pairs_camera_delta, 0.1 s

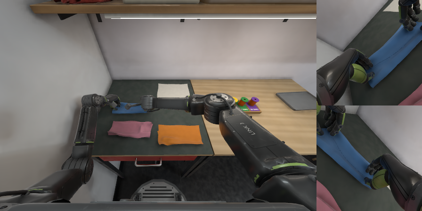R -91 17 744, -2 57 82, -24 -80 55, 13, tips 15 34 124, 21 62 125, 4 62 125, -12 63 121, -28 64 109. L -278 11 750, 2 58 82, -24 79 -56, 13, tips 15 -33 124, 21 -61 126, 4 -62 126, -12 -63 122, -28 -65 109. Base. Head 0 49. Camera 1414, 0 -66 -75

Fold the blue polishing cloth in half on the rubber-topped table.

R: position x=+0 y=+4 z=+3 rotation rx=+0.0 ry=+0.0 rz=+0.0 grip=+1 thumb thumb_x=+0 thumb_y=-1 thumb_z=+0 index index_x=+0 index_y=+1 index_z=+0 middle middle_x=+0 middle_y=+0 middle_z=+0 ring ring_x=+0 ring_y=+0 ring_z=+0 little little_x=+0 little_y=+0 little_z=+0 | L: position x=+0 y=+4 z=+4 grip=+1 thumb thumb_x=+0 thumb_y=+1 thumb_z=+0 index index_x=+0 index_y=-1 index_z=+0 middle middle_x=+0 middle_y=+0 middle_z=+0 ring ring_x=+0 ring_y=+0 ring_z=+0 little little_x=+0 little_y=+0 little_z=+0 | base forward=+0 left=+0 turn_left=+0.0
